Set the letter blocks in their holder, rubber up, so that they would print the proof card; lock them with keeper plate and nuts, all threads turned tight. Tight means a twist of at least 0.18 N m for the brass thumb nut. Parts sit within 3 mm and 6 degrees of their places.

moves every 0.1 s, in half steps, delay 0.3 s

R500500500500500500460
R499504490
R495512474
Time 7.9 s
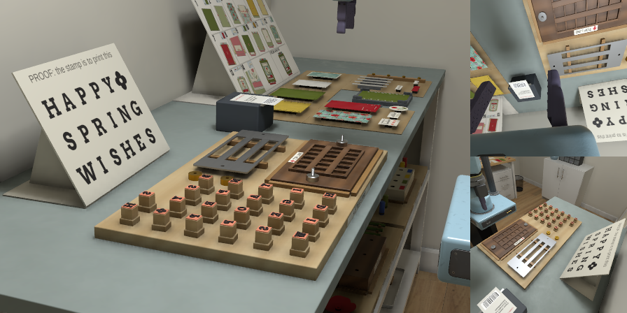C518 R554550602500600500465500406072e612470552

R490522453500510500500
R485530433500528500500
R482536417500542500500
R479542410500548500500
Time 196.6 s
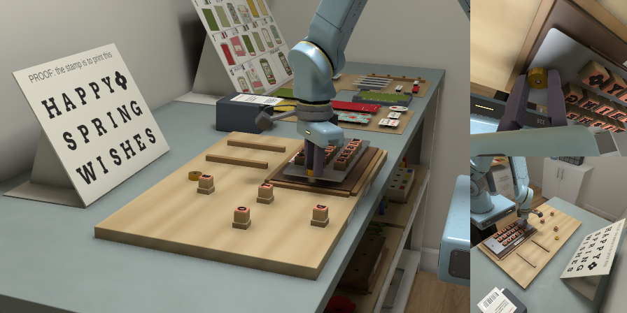C518 R537607550500600499464501593023e570486524

hold
hold
R500500500499502498510
hold
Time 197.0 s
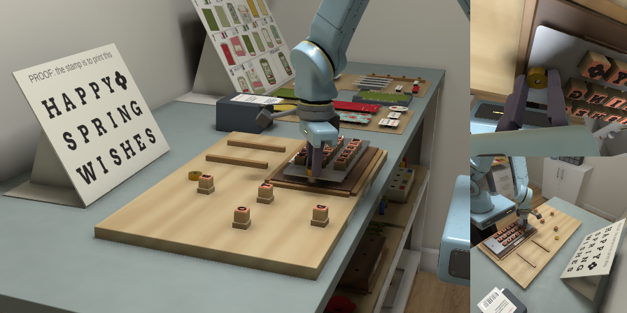C518 R537607551500600499485501599025e570487522

hold
hold
hold
R501496502
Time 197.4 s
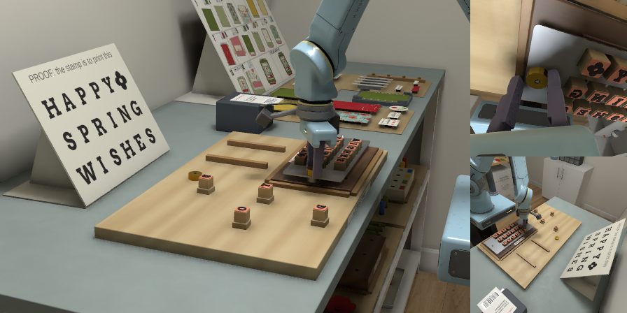C518 R537607551501600499486501599035e570487522

R499492504
R497482503501498502500
R492476501500490500500
R475476500500466500500
R452480502500442500500
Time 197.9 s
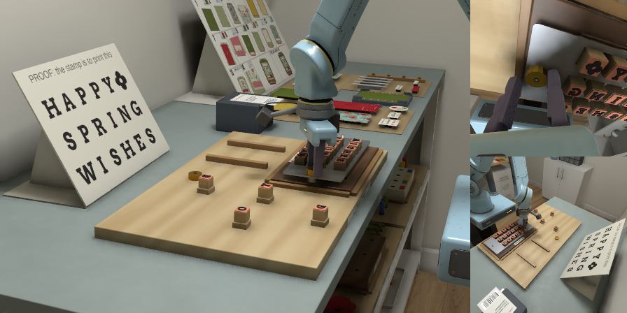C518 R537605551500600499485501599035e571486522

R437488501500426500500
R428496500500418500500
R424500501501414502500
R424502501501408502500
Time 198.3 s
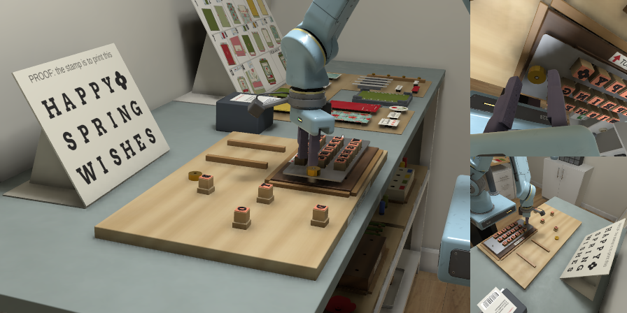C518 R530600551500600499455501589035e571486524

R426500500500406500500
R424500501500404500500
R424500501501402502500
R427502498501404502500
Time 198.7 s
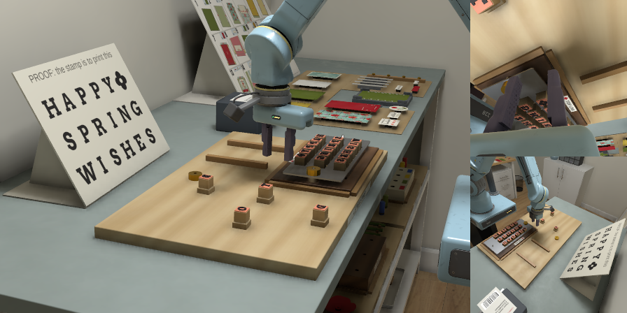C518 R513600551500600499409501542035e564491530

R425502498500406500500
R426502500500410500500
R435508502498414501500
R443516501498416501500
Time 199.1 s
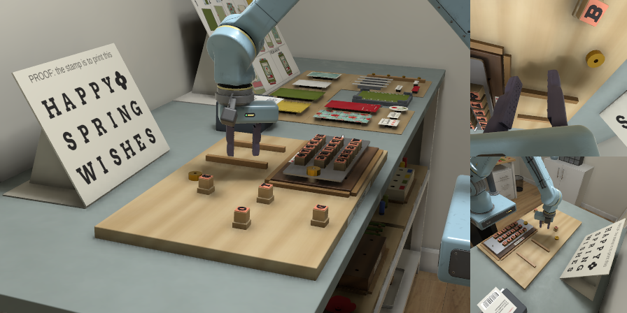C518 R497600551500600500405500470035e556498537

R462522501501424502500
R480522498501434502500
R493514498498460501500
hold
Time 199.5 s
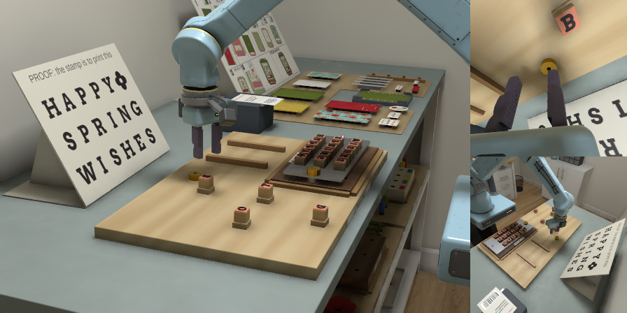C518 R483604551501600499448500414035e550507544

hold
hold
R500514500
R501526502
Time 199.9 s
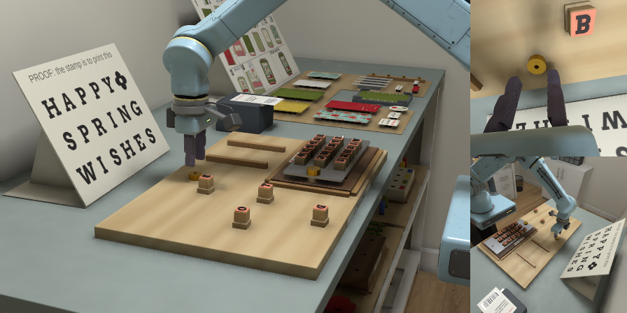C518 R482605551501600499464499407035e549508546

R501530502
R501524502501500502496
R503520501
R501514504
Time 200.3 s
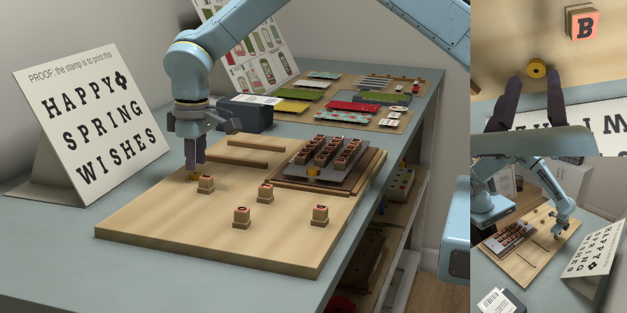C518 R482610551500600499464499407035e547510546

hold
hold
R500500500502500499489
hold
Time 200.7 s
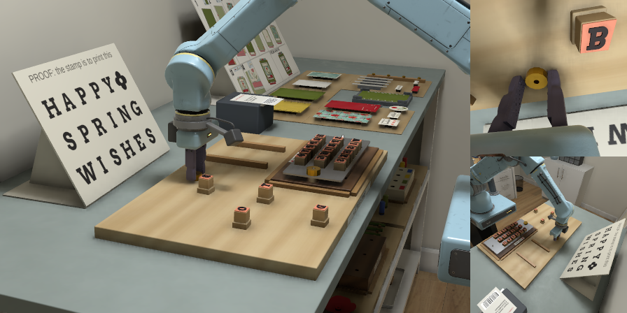C518 R482613552500600499464499407031e546512547

hold
hold
R499500498498500501493
R499500498498500501504
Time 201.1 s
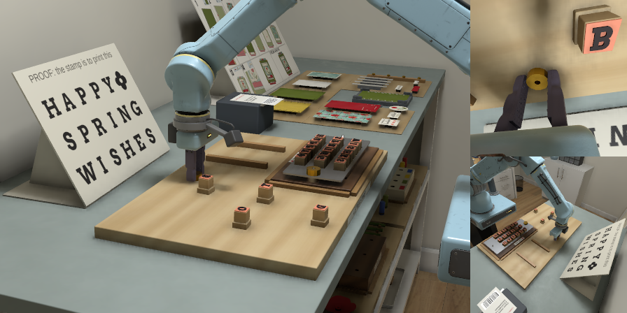C518 R482613552500600500464500407025e546512546

R500500500
hold
hold
hold
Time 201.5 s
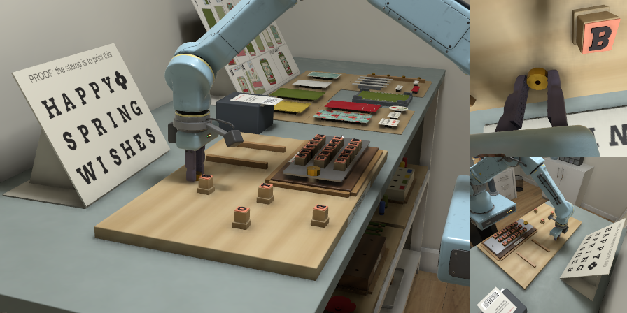C518 R482613552500600499464499407025e546512547

hold
R502484499500492500500
R504464501500482500500
R510442505502470499500
R521432512502460499500
R549446525500454500500
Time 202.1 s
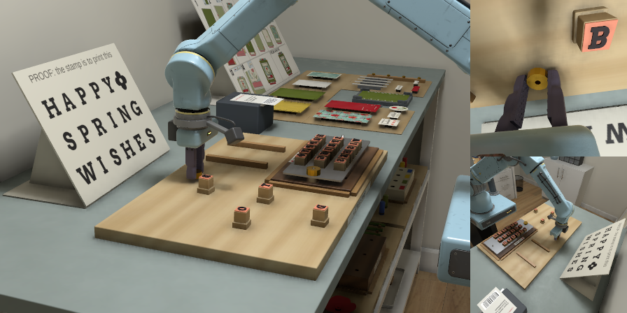C518 R482609552500600499470499405025e548509547

R576470541500450500500
R588488552499446498500
R591496555499444498500
R589500556500442500500
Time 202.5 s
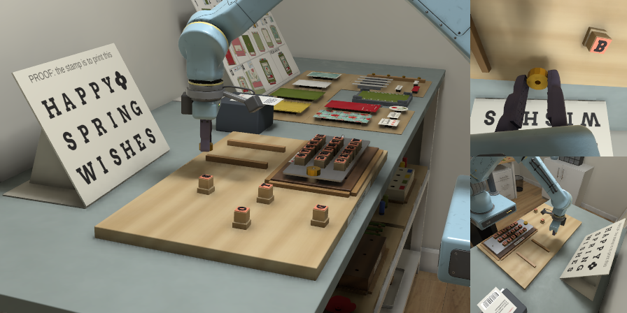C518 R495598559500600500509500400025e558499552

R589500556500440500500
R592500557500440500500
R589500556500440500500
R590500558500438500500
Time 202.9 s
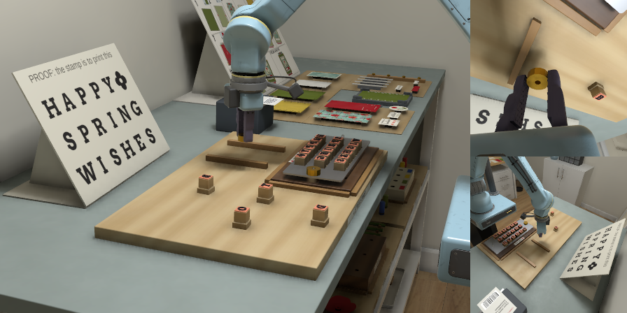C518 R512598570500600500547500412025e571491562

R588500558500440500500
R588500558499440498500
R588500558499442498500
R586500559498444501500
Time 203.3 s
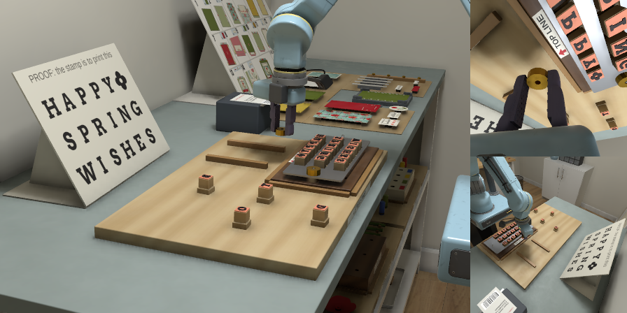C518 R532598582500600500581500442025e585486571

R584500558498444501500
R578500553500446500500
R564502545500450500500
R546504535499454498500
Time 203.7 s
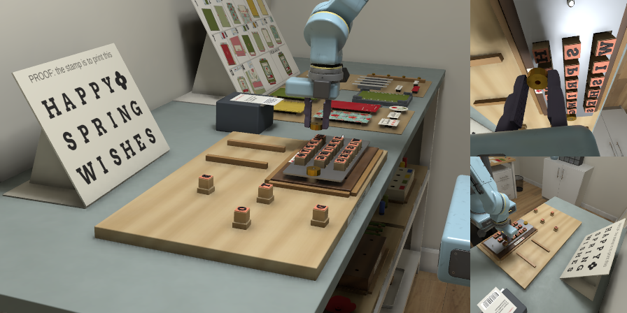C518 R551598595500600499598500482025e600483579

R530504526499460498500e532508525
R515502512500476500500
hold
hold
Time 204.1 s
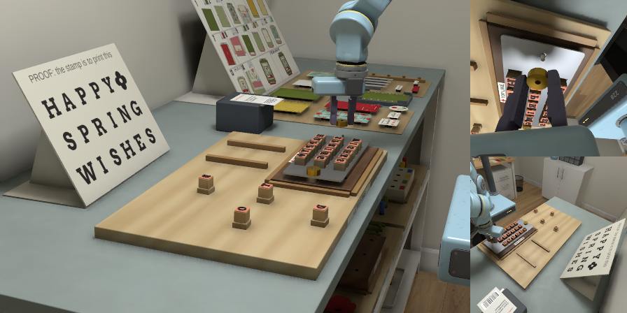C518 R562598603501600499599500517025e610484585

hold
R497514503500500500500
R495526504
R494526502
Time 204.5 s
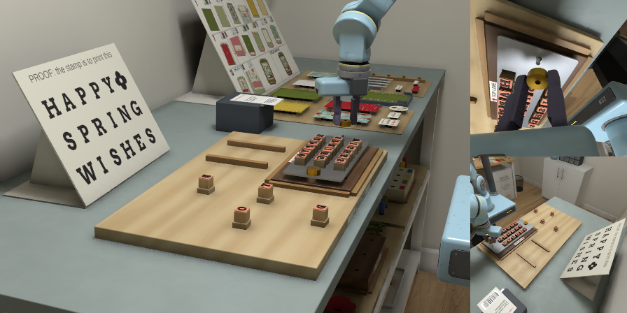C518 R562598604500600499598500520025e611484585

R498516501
R500512500
R500512500
R500510500
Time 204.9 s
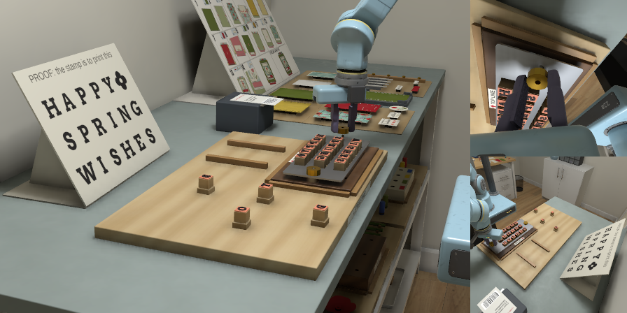C518 R561603604500600499598500520025e608487588

R500510500
R500506500
R499502498
hold
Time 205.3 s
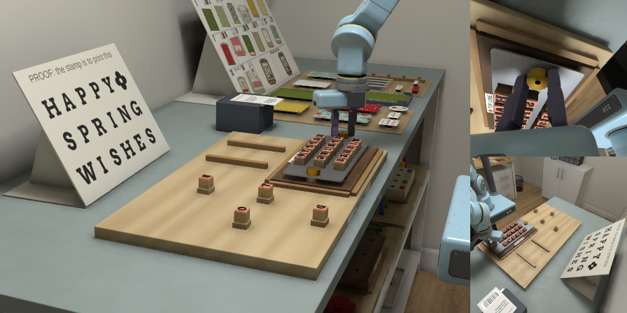C518 R561605604500600499598500520025e607488589

hold
R500502494500550500500
R500502487500600500500
R497502486500618500500
R495502487499618498500
R492502488499618498500
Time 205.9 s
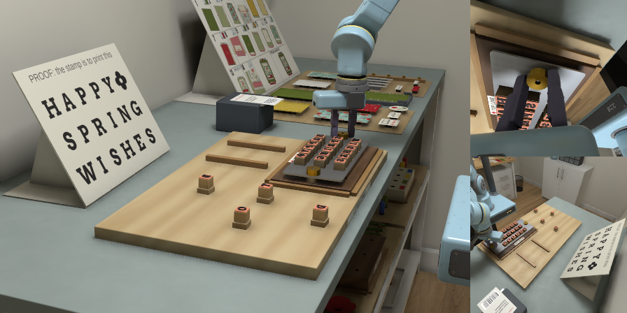C518 R562606603500600499600500495025e604487586

R490502489499620498500
R488502491499620498500
R487502494499620498500
R486502496499620498500
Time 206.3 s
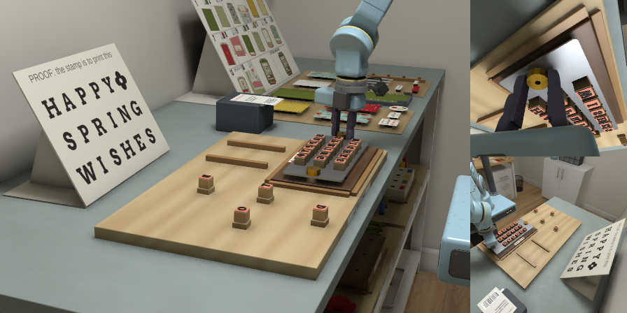C518 R560606601500600499549499413025e597485579

R485502499499620498500
R486502503500620500500
R487502505500620500500
R490502508500620500500
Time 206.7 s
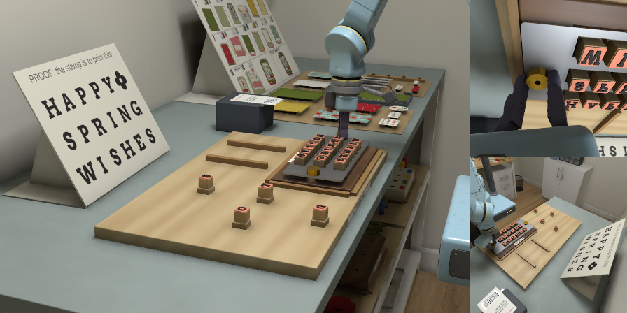C518 R558606601500600499473499404025e589485573

R493502509499620498500
R495500510499618498500
R497500510500618500500
R500500511500620500500
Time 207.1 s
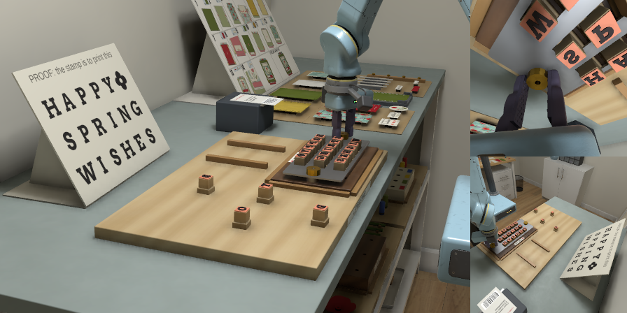C518 R556606602500600500408500461025e582486567

R503500509500618500500
R505500509500618500500
R506500506500620500500
R508500504500620500500
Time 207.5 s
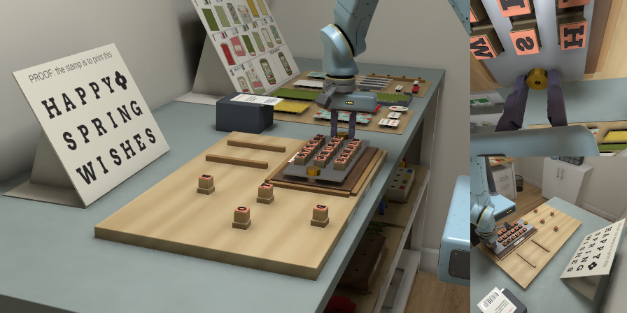C518 R556606605500600499412501548025e574488562

R509500501500618500500
R510500499500618500500
R509500497500610500510
R505500496500568500500
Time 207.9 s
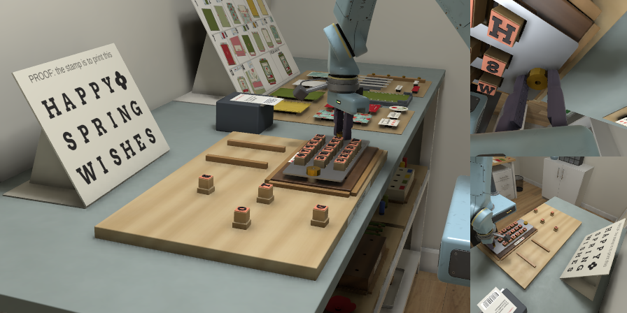C518 R558606607500600499494501600025e567492556

R501500496500524500500
hold
hold
hold
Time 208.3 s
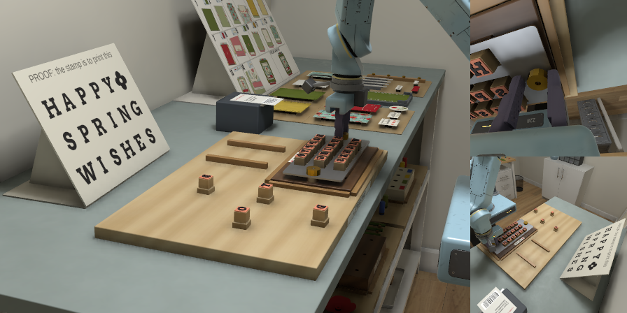C518 R560606607500600500545500589035e561495551

R497502499498474501500
R496502501498444501500
R492500503498414501500
R488500502500396500500
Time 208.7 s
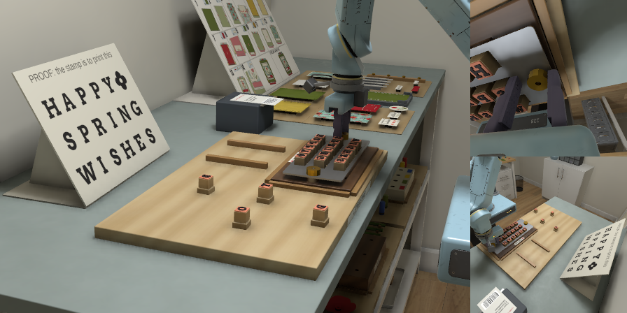C518 R560606607500600500533500594035e562495552

R485500501500388500500
R484500497498386501500
R487500492498388501500
R489500487501388502500
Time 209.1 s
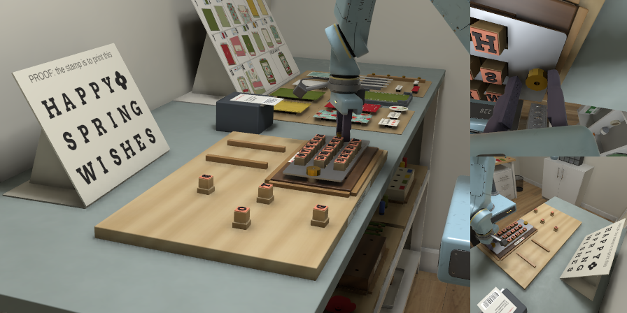C518 R557606607500600500467501594035e569491558

R492500484501388502500
R495500485500388500500
R497500486500388500500
R501498485500390500500
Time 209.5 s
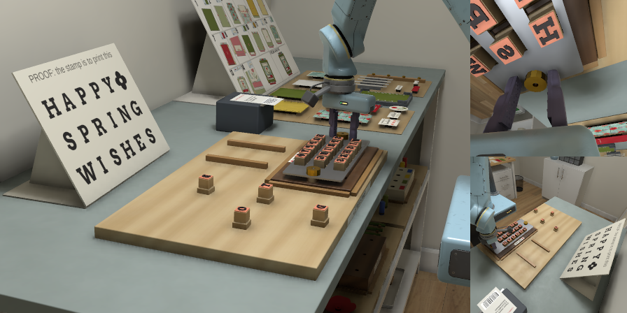C518 R555606604500600499407500537035e576488563

R507500483498388501500
R507500485498388501500
R511500488500388500500
R514500491500388500500
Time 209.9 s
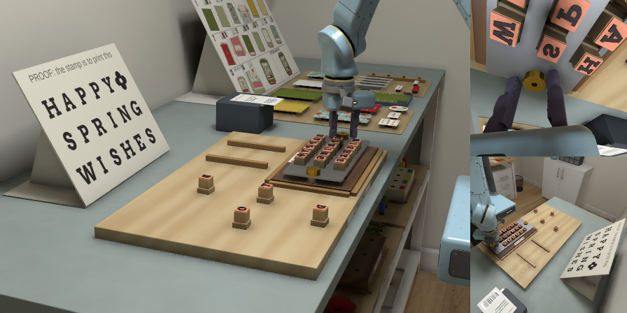C518 R555606601500600499417499445035e582486568

R517500494500388500500
R518500496498388501500
R516500499499390503500
R517500505501388502500
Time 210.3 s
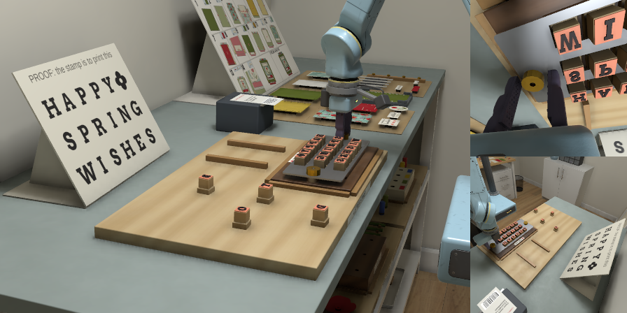C518 R558606599501600499478499403035e589485573

R515500507500388500500
R512500511498388501500
R511500513498388501500
R510500516501388502500
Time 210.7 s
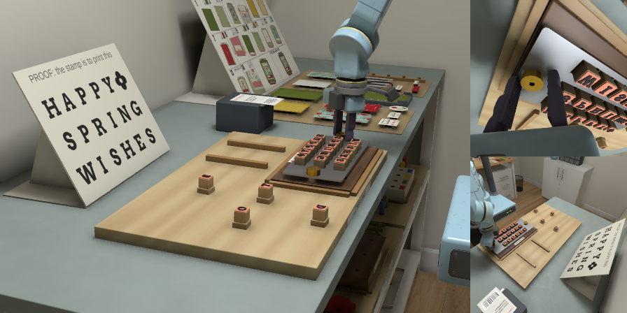C518 R562606600501600499567499426035e597485579

R503502516500388500500
R501502516498396501500
R500500511498436501500
R501500502500478500500
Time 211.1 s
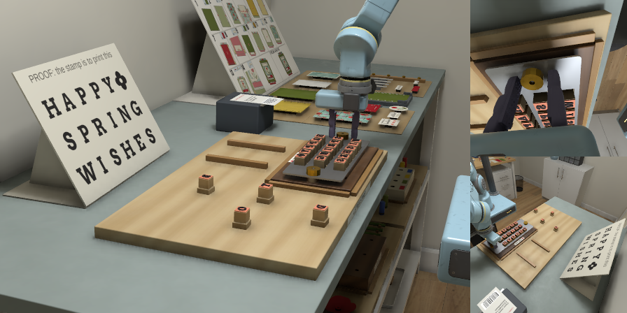C518 R563606603501600500600499492035e604487586

R499500498
hold
R500500500500502500496
R494500500
